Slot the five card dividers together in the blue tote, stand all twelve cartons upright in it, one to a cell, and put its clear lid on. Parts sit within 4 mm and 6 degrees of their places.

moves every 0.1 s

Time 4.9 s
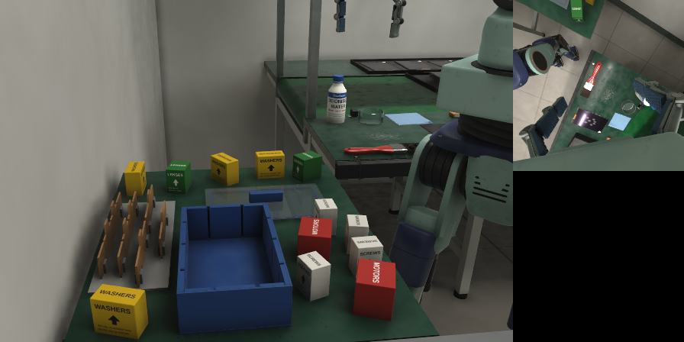C522 R569536562500600500427500568138e598418494

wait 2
R499500499 B500500499
R498500499500499500500 B500500497
R497500499 B500500496
R497500498500499500500 B500499495
R496500497500499500500 B500499494
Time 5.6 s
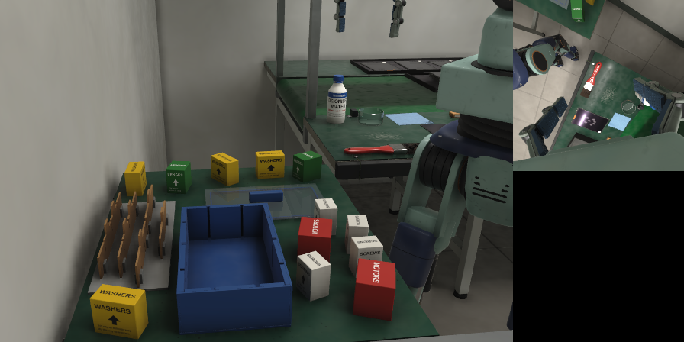C522 R569536562500600500426500568138e598418494

R495500497500498500500 B501499492
R495500497 B501500491
R494500497500498500500 B500500489
R493500496500498500500 B500499488
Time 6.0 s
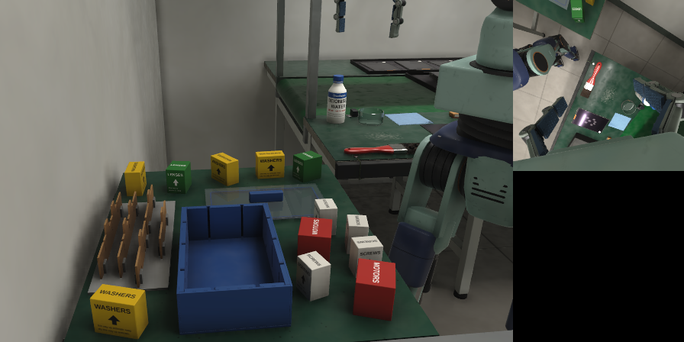C522 R569536561500600500427500568138e598418494

R493500496500497500500 B501499487
R492500495500497500500 B501499487
R491500495500497500500 B500499486
R491500495500497500500 B500499484
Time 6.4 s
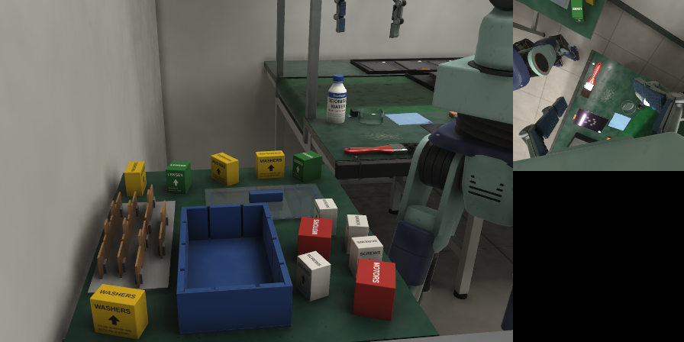C522 R569536562500600500426500568138e598417495

R490500495500497500500 B501499483
R489500493500497500500 B501499482
R489500493500496500500 B501498481
R489500494500496500500 B501498481
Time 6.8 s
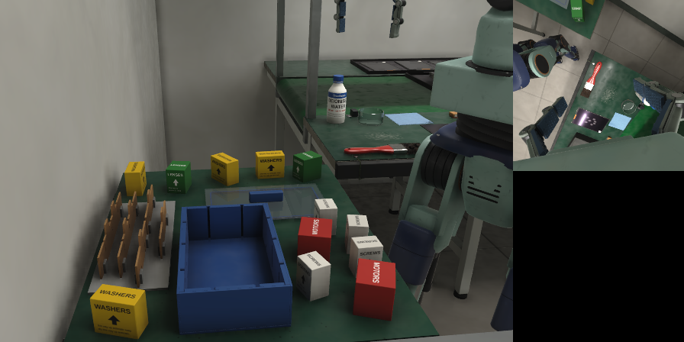C522 R569536562501600500427501568138e598417495

R488500493500496500500 B501498480
R487500492500496500500 B501499479
R488500492500496501500 B501499478
R487500492500495501500 B501499477
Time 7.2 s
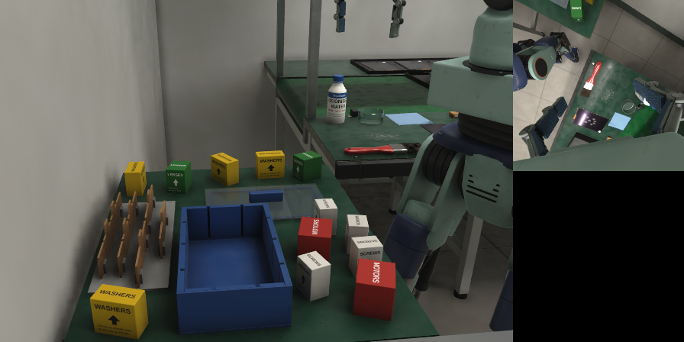C522 R569536562500600500427500568138e598417495

R486500492500495500500 B501498477
R486500492499495500500 B501498477
R486500491499496500500 B501498477
R486500491500495500500 B500498476
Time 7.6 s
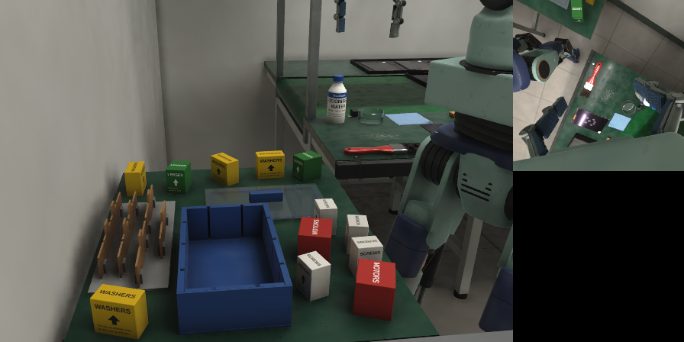C522 R569536562500600499427501568138e597416495

R486500491500495500500 B500498475
R486500492500495500500 B501498475
R486500491500495500500 B502498475
R485500491500495500500 B501498475
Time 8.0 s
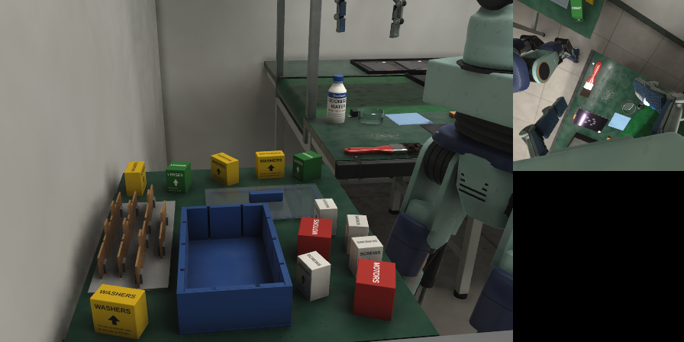C522 R569536562500600500427500568138e597416495

R485500491500495500500 B501499475
R486500492500495500500 B501499475
R486500491500495500500 B501498475
R485500491500495500500 B501498475
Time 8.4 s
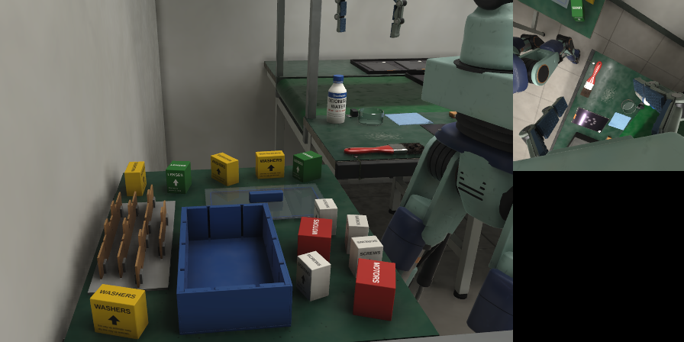C522 R569536562501600500427500568138e597416496

R485500492500495500500 B501498475
R486500491500496501500 B501498476
R486500491500496501500 B501498477
R487500492500495500500 B501498477
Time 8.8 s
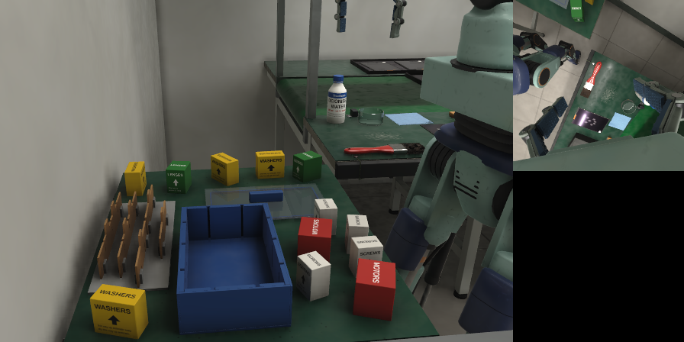C522 R569536562500600500427500568138e597415496

R487500493500495500500 B501499477
R487500493500496500500 B501499478
R487500492500496500500 B501498478
R488500492499496500500 B501498479
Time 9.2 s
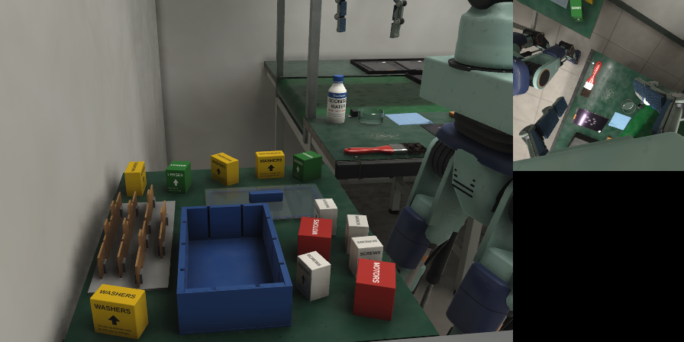C522 R569536562500600500427500568138e597415496

R488500493499496500500 B500498480
R489500494500496500500 B500499481
R490500494500496500500 B501499481
R490500494500497500500 B501499482
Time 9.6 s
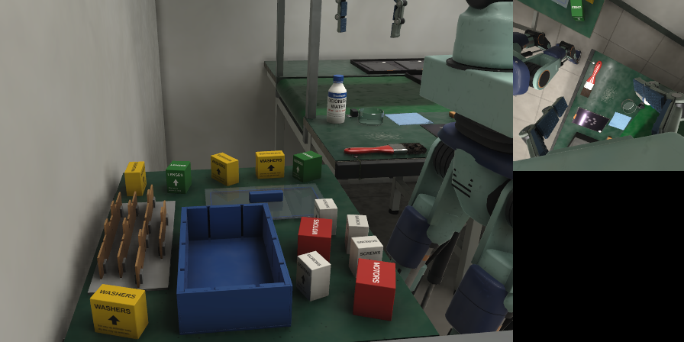C522 R570536562500600500427501568138e598415497

R490500494500497500500 B501499483
R491500495500497500500 B501499485
R492500495500497500500 B501499486
R492500495500497500500 B500499487
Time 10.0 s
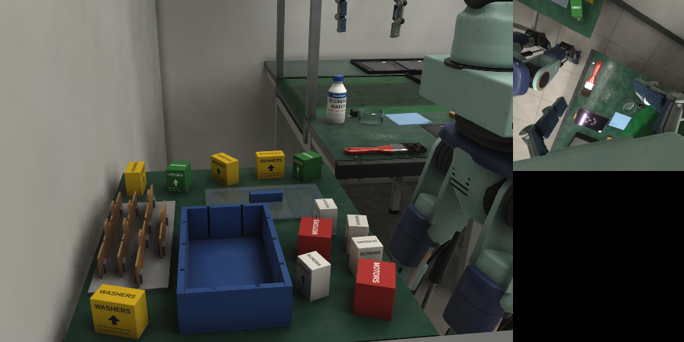C522 R569536562501600500427501568138e597414497

R493500496 B500499487
R494500496500498501500 B500499489
R494500497500498500500 B501499490
R495500497500498500500 B501499491
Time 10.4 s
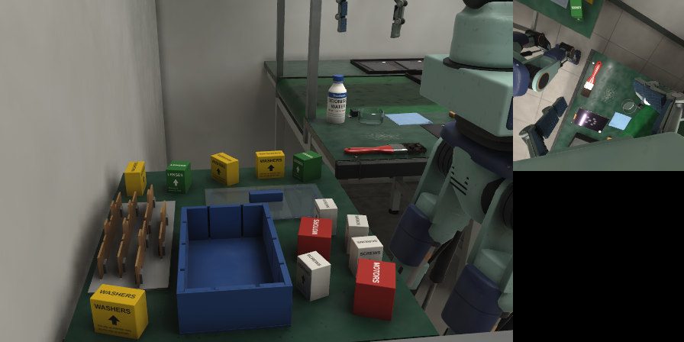C522 R570536562500600500427500568138e598414497

R495500497 B500499492
R497500498500499500500 B500500494
R498500499500499500500 B500500496
R497500499 B500500497
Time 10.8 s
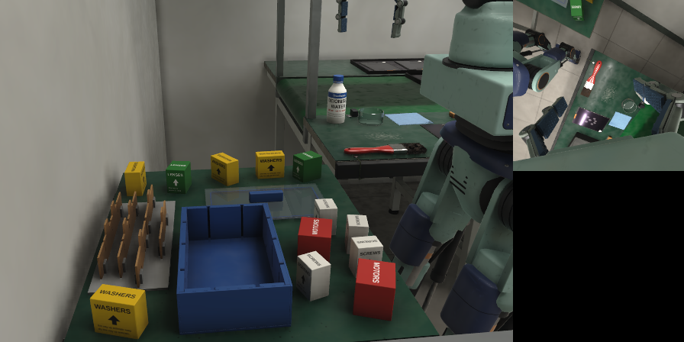C522 R570536562500600500427500569138e598414497

R498500499 B500500498
hold
hold
hold
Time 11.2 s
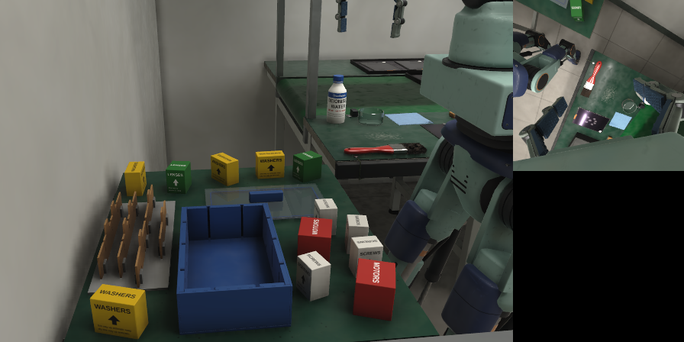C522 R570536562500600500427500569138e598414497

R490503491500500500460
R479506481500499500460
R469508472500497500460
R463509466500496500460
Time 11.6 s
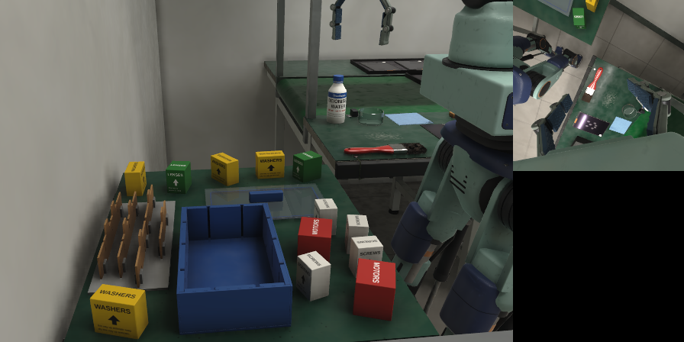C522 R564538556500600500427500568120e596414495

R461510463500494500460
R460510464500493500460
R461510465500492501460
R460510463499491501460
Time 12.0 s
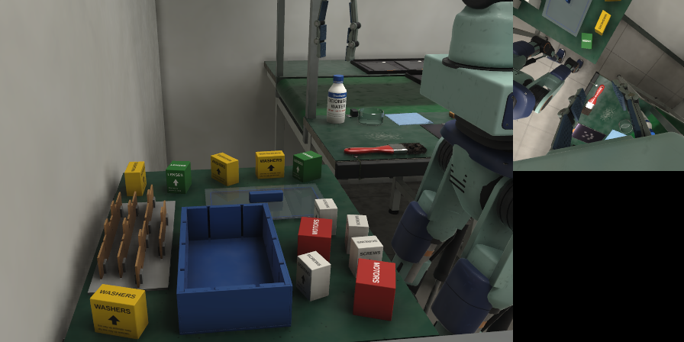C522 R545543538501600501420500560056e591413492

R460510463499490501460
R460510464499490500473
R461510464500491500500
R461510464500491501500
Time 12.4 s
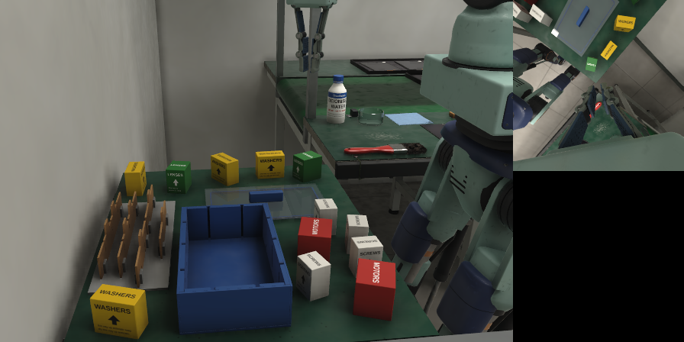C522 R528547522501600500412501548014e584415494

R460510464499491501500
R460510464499491501500
R461510464500491501500
R461510463500490501500
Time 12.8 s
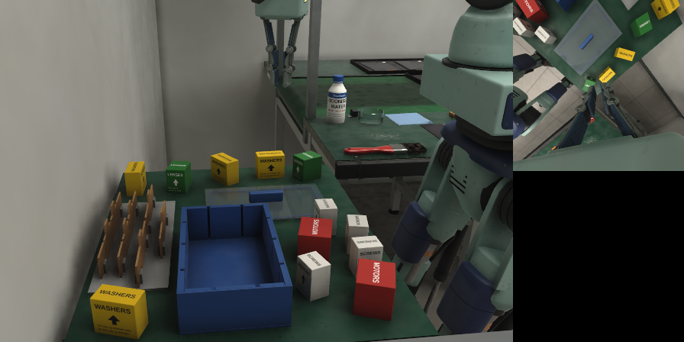C522 R512551506501600500406501535014e572419495

R460510463500490501500e470514505
R460511464499491501500e470516504
R461510464499491501500
R461510464500491501500
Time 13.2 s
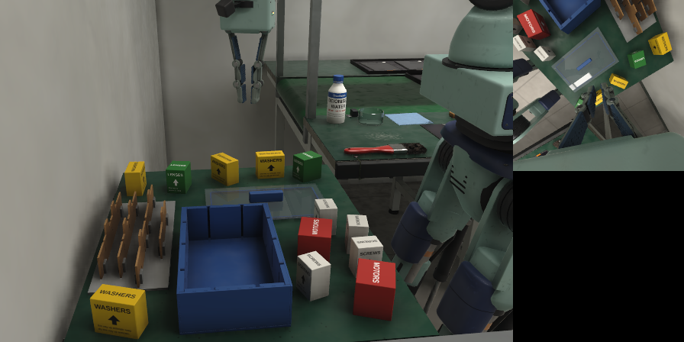C522 R495556490501600500402501521014e559426495

R461510464500491501500
R461510465500491501500
R460510464500490501500
R461510464500490501500
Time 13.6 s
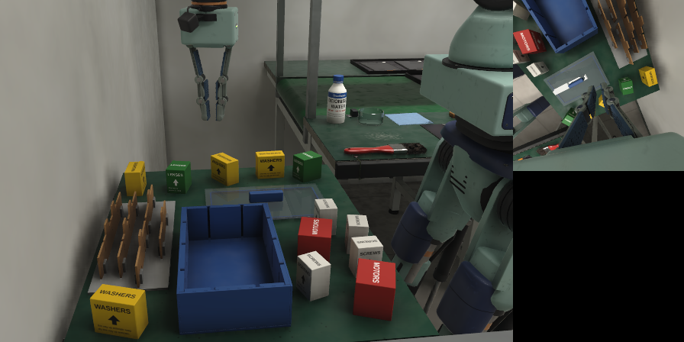C522 R478560474501600500400501507014e544435491

R461510464500491501500
R461511464499491501500
R461513465499492501500
R462516466500493501500
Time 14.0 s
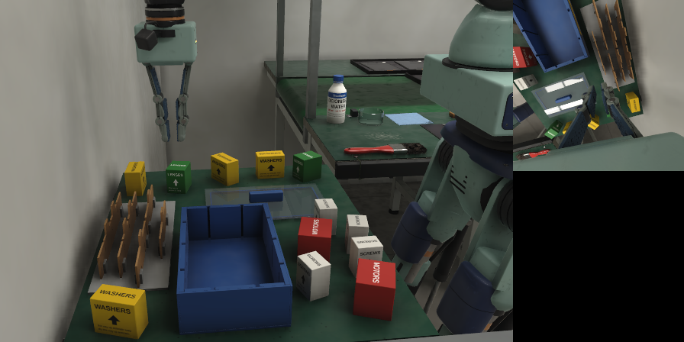C522 R462565458501600500400501494014e531448484

R463521466500495501500
R466526468500497501500
R471532475
R478536481
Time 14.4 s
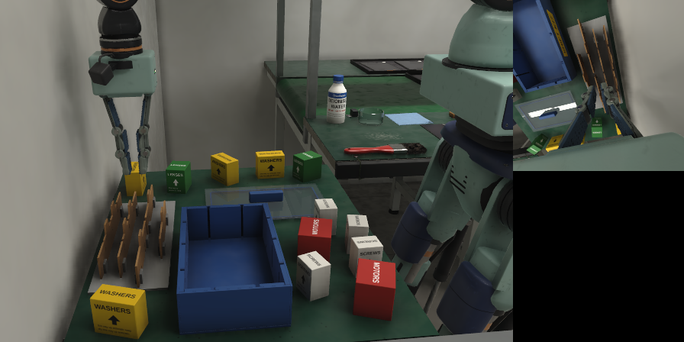C522 R449574445501600500401501489014e519466473

R487532489
R494523496
R498514500
R500508500
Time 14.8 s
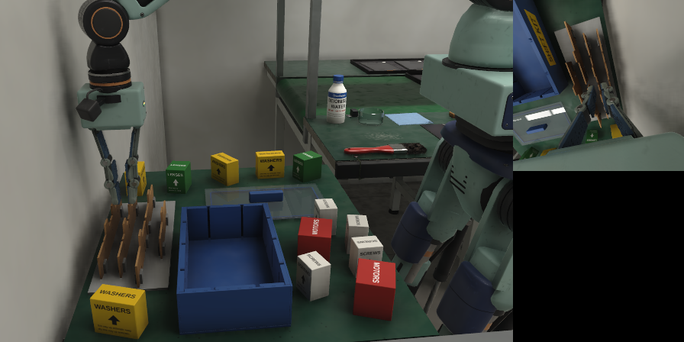C522 R444587441501600500401501489014e516476470

hold
hold
hold
hold
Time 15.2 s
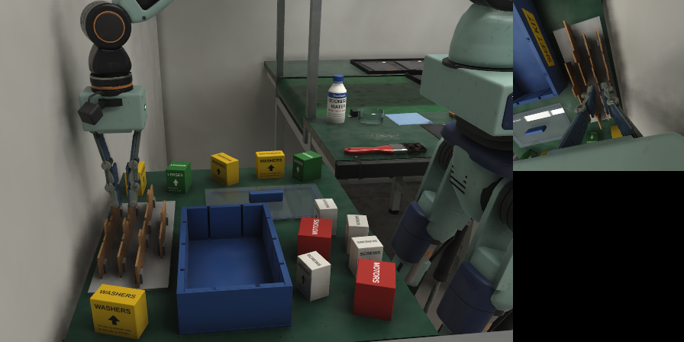C522 R444588441500600500401500489014e516476470

hold
R500509500
R500518501
R501523501
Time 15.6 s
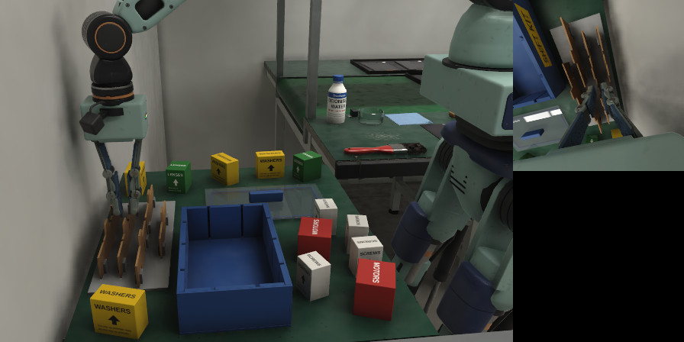C522 R444593441500600500401500489014e515478470

R500521501
R500516500
R500510500
R500504500
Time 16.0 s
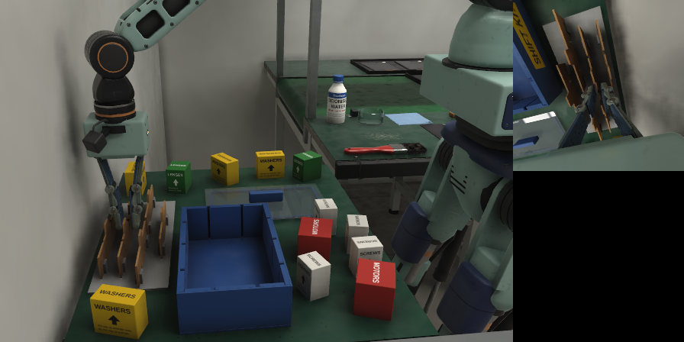C522 R444599442500600500401500489014e514483469

hold
R500500500500500500486
hold
hold
hold
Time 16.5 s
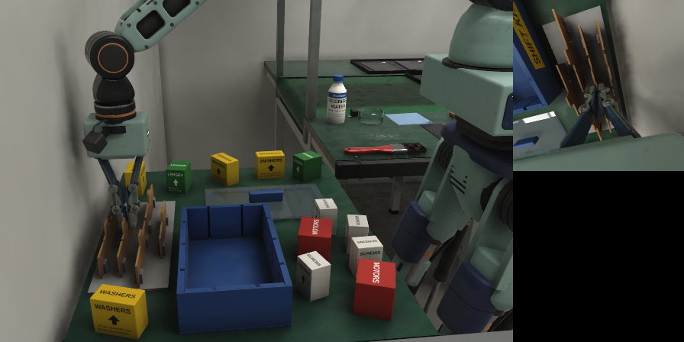C522 R444599442500600500401500489003e514483469

hold
hold
hold
hold
R504500501
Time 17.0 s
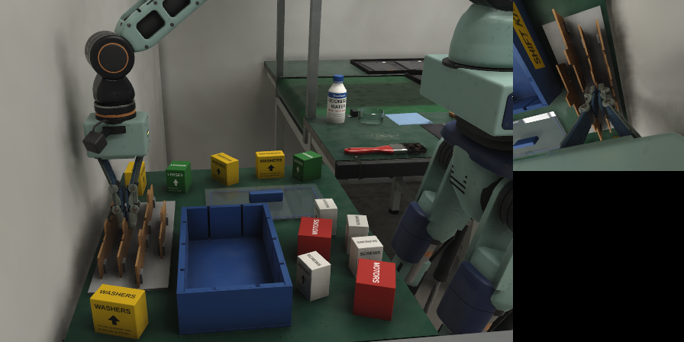C522 R444599442500600500401500489002e514483469

R508500501
R511500501
R511501501
R508501501
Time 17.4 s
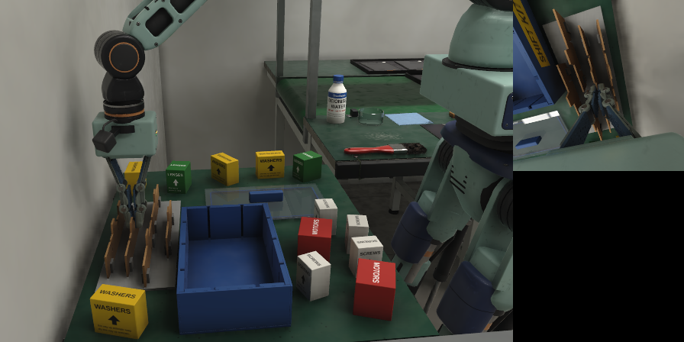C522 R447599442499600500401499489002e515479470

hold
hold
hold
hold
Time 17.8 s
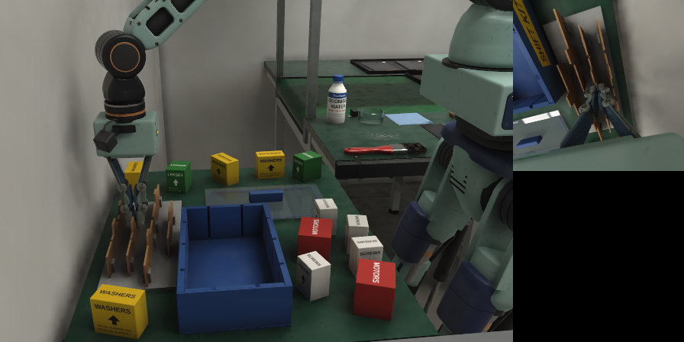C522 R448599442499600500401499489002e515479470

hold
hold
R502488500
R504473499
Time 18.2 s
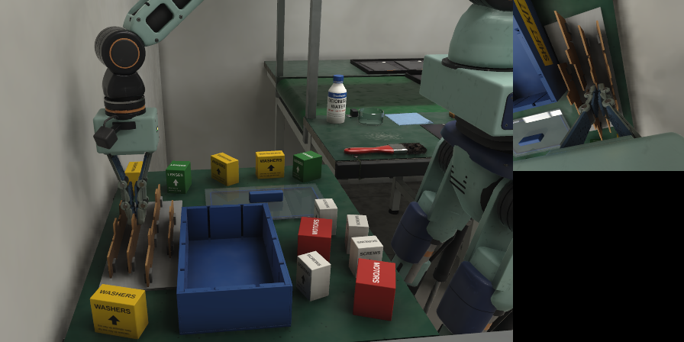C522 R448597442500600500401500489002e515478471

R510460494
R519457489e514461504
R530464482
R540475477
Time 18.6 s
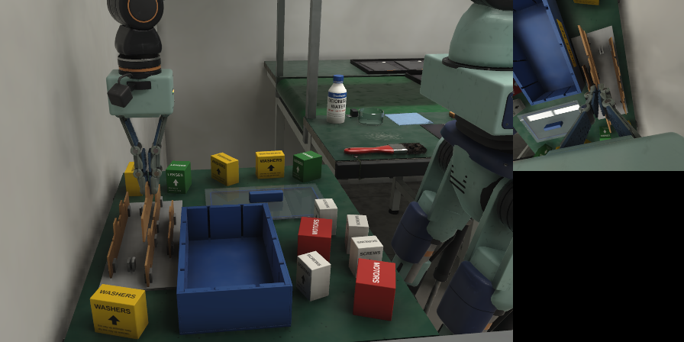C522 R458579437499600500401499489002e521461472

R546487473
R547493473
R548498473
R548500473
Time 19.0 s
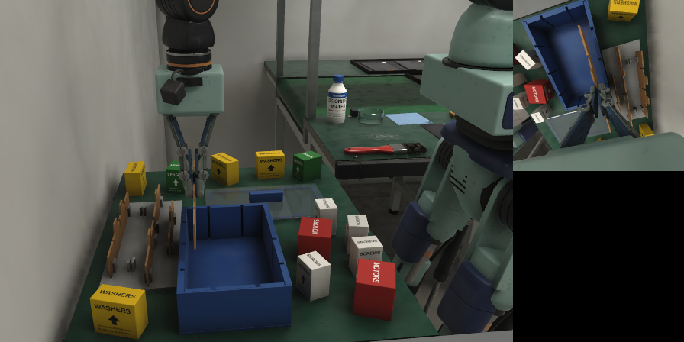C522 R479577425499600500401499489002e529448466

R548501472
R544502474
R534508481
R522513487
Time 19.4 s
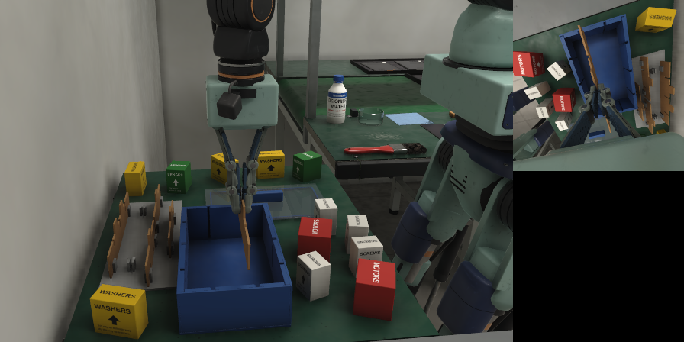C522 R496579416500600501401500489002e535442459

R510513494
R503508498
R500504500
R500501500
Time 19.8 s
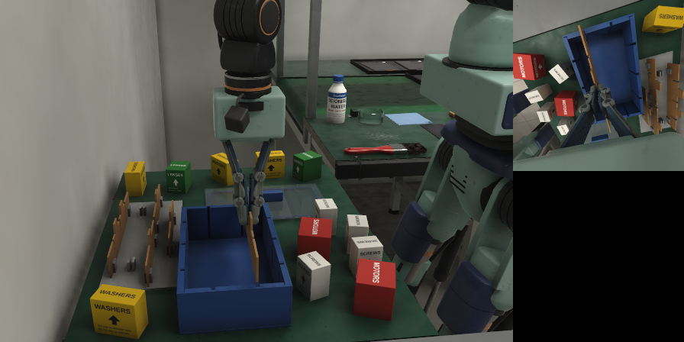C522 R498582415500600500401500489002e534443457

hold
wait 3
R500501500
R500503500
R500505500
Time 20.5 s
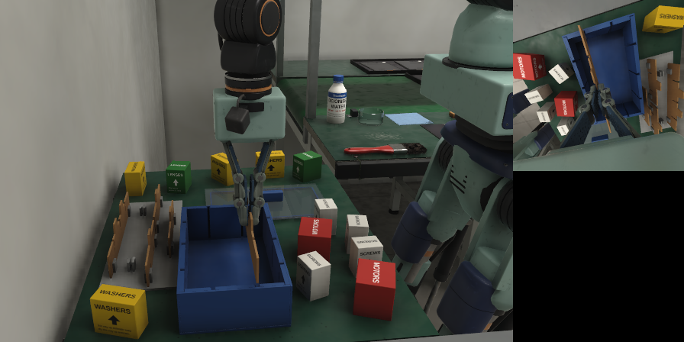C522 R498583415500600500401500489002e534444456

R500505500
R500505500
R500504501
hold
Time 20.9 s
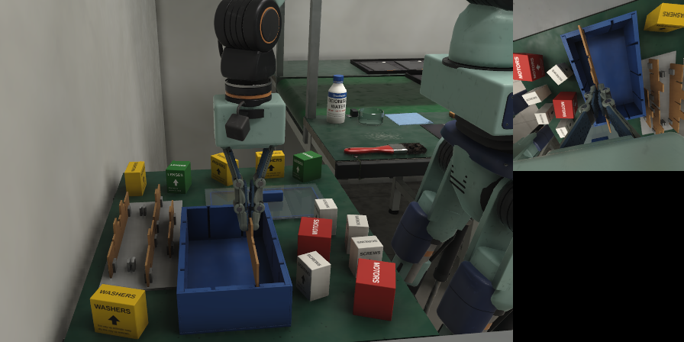C522 R498585415500600500401500489002e533445456

hold
R500502500
R500509499
R500517499
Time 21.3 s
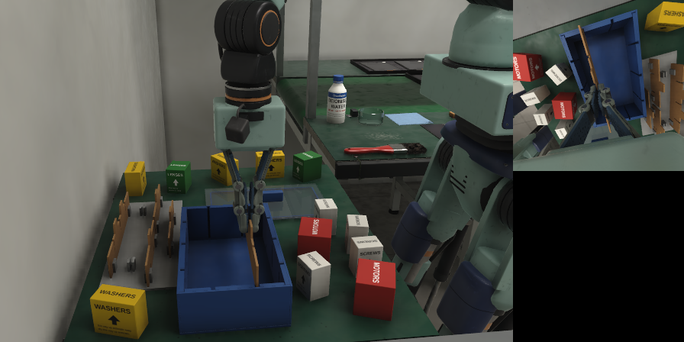C522 R498586415500600500401500489002e532446455

R500521500
R500521501
R500521500
R500520500
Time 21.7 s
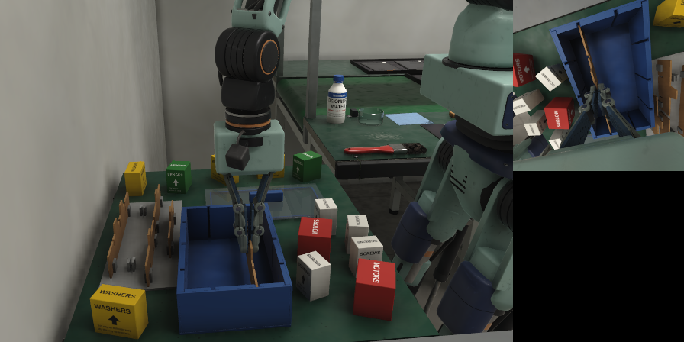C522 R498596415500600500401500489002e528452452

R500513500
R500506500500500500510
R500501500500500500507
R500501500
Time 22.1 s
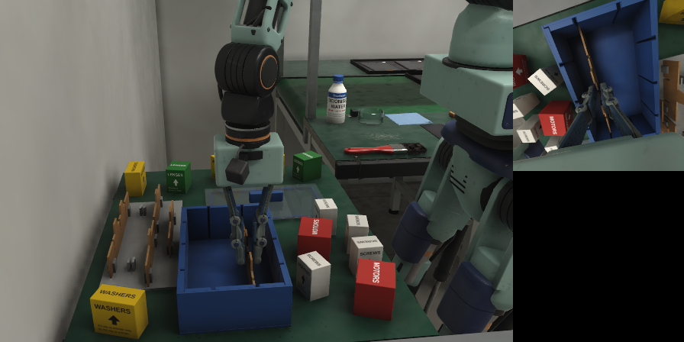C522 R498599415500600500401500489013e527455451

hold
hold
hold
R500485500
R497471502
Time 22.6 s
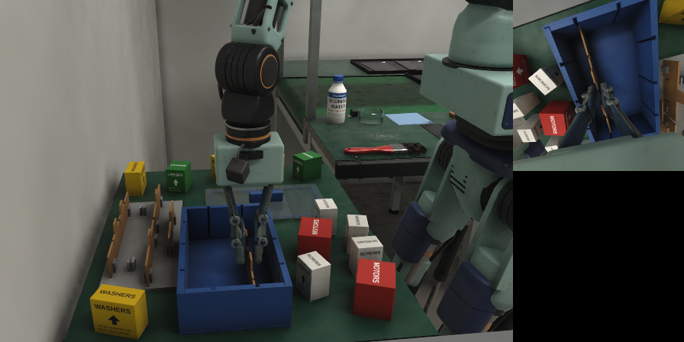C522 R498599415500600501401500489013e528453452

R484466508
R468472516
R455482521
R451492524
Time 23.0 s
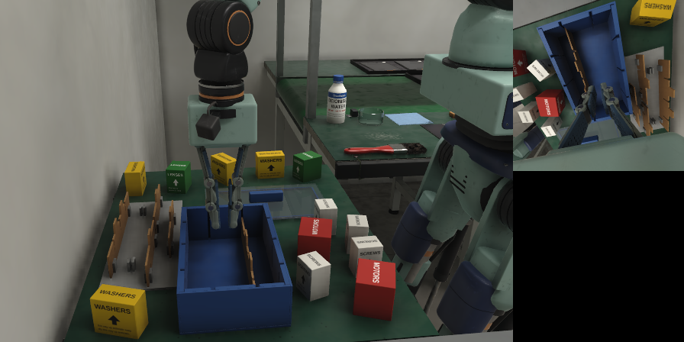C522 R486585421500600500401500489013e528450461

R450498525
R449498525
R449498525
R450498524
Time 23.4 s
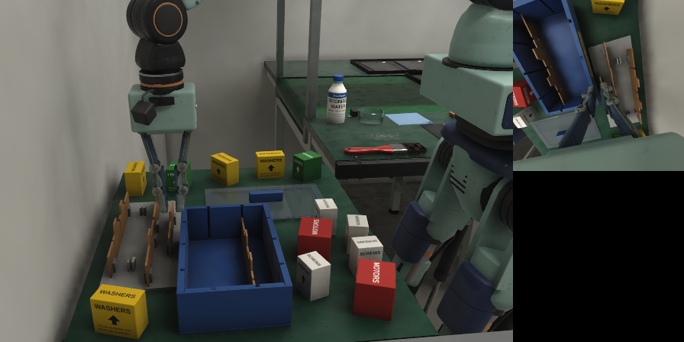C522 R464584431501600500401501489013e522460468

R450499524
R454500522
R463505518
R474510511
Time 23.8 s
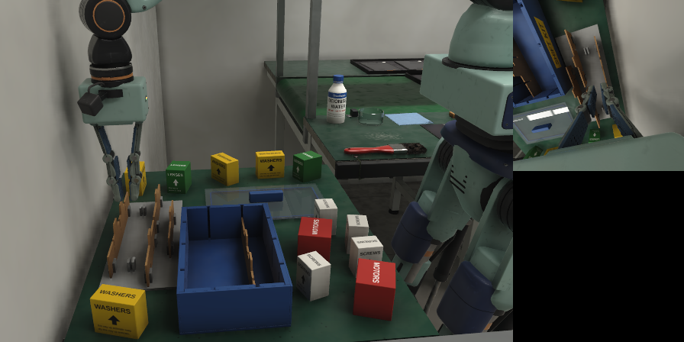C522 R444585440501600500401501489013e516475469

R487510505
R496507501500500502500
R500503500
hold
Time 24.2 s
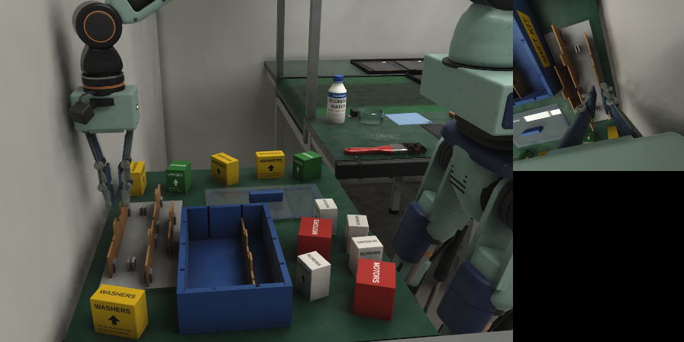C522 R441588441500600500401500489013e515479469

hold
hold
hold
R499510500
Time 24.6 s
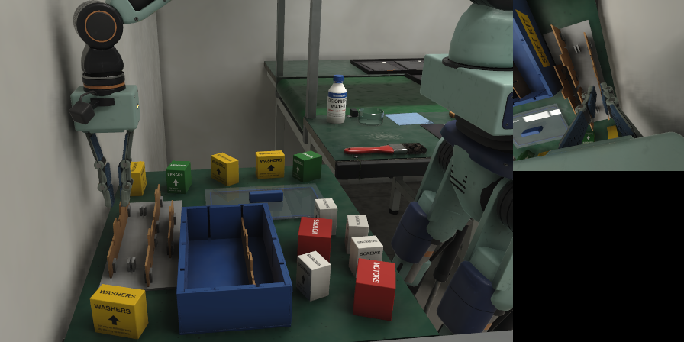C522 R441588441500600500401500489013e515479469

R498519500
R499524499
R499521499
R500515500500500500500
